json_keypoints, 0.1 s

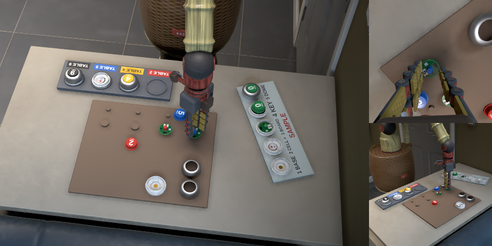R 616 121 49, -1 0 -100, 88 -48 -1, 31. Base. Camera 1612 243 1426, -59 -9 -80, -18 98 2
{"arm": {"points": [616.9, 121.1, 169.4, 593.3, 133.1, 49.5, 638.3, 108.5, 49.2]}, "base": [0.0, 0.0, 0.000]}

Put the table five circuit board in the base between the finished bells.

{"arm": {"points": [616.0, 120.5, 164.7, 592.6, 132.5, 44.9, 637.6, 107.9, 44.6]}, "base": [0.2, 0.0, 0.000]}
